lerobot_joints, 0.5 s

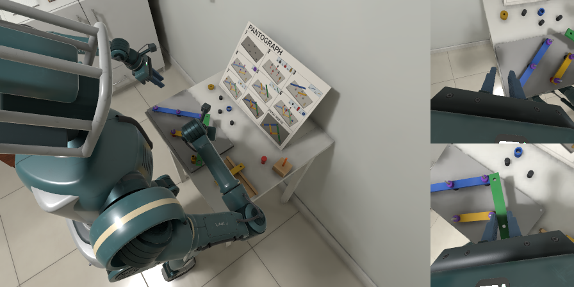R joints 46 15 -75 116 -148 85 39, 363 73 76, 33 36 -87, 74 -67 1, 21. L joints 91 104 -111 132 -108 46 7, 348 366 115, 45 -20 -87, -41 -91 0, 27. Torso joints 370. Base. Camera 119 -406 928, 26 43 -87, 82 -57 -4
{"right_j1.pos": 46.4, "right_j2.pos": 15.3, "right_j3.pos": -75.4, "right_j4.pos": 116.1, "right_j5.pos": -147.8, "right_j6.pos": 84.7, "right_j7.pos": 38.8, "right_grip.pos": 19, "left_j1.pos": 91.1, "left_j2.pos": 103.9, "left_j3.pos": -111.2, "left_j4.pos": 131.8, "left_j5.pos": -107.9, "left_j6.pos": 45.8, "left_j7.pos": 7.2, "left_grip.pos": 25, "t1.pos": 370.4, "forward.pos": 0.0, "left.pos": 0.0, "turn_left.pos": 0.0}

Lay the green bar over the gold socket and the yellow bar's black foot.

{"right_j1.pos": 46.6, "right_j2.pos": 8.4, "right_j3.pos": -77.3, "right_j4.pos": 109.8, "right_j5.pos": -149.9, "right_j6.pos": 84.0, "right_j7.pos": 39.7, "right_grip.pos": 14, "left_j1.pos": 91.1, "left_j2.pos": 103.9, "left_j3.pos": -111.2, "left_j4.pos": 131.8, "left_j5.pos": -107.9, "left_j6.pos": 45.8, "left_j7.pos": 7.2, "left_grip.pos": 24, "t1.pos": 370.4, "forward.pos": 0.1, "left.pos": 0.2, "turn_left.pos": 0.0}
